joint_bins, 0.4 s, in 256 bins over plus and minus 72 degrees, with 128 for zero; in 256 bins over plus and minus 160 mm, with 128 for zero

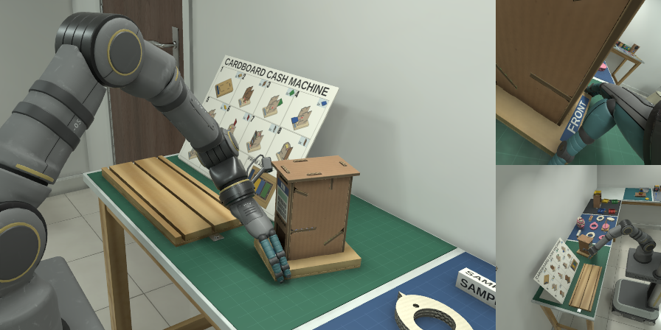R joints -25 39 -3 98 -43 64 163, 495 40 -11, 32 -10 -94, -29 -96 0, 81, tips 14 -29 92, 18 102 97, 4 100 100. Torso joints 486. Base. Camera 34 -547 473, 52 76 -38, 83 -56 3

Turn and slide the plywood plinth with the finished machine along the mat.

129 129 128 127 122 121 121 255 128 132 130 128 126 129 128 126 129 128 128 128 128
